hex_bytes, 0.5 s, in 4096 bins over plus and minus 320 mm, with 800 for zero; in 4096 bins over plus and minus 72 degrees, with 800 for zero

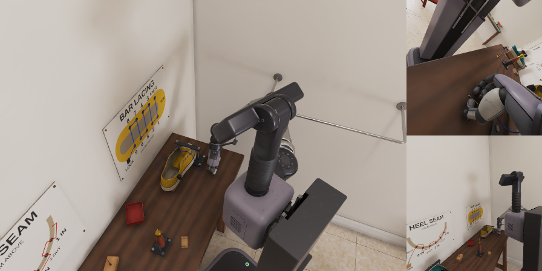R 56 1101 807, 0 100 0, -24 0 -97, 7, tips 14 25 88, 15 53 89, 5 36 60, -8 34 53. Base. Camera 1098, 0 73 69, 100 0 0

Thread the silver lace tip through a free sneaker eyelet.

79380D7EB800800800D66800800800800800800800800800800800800800800800
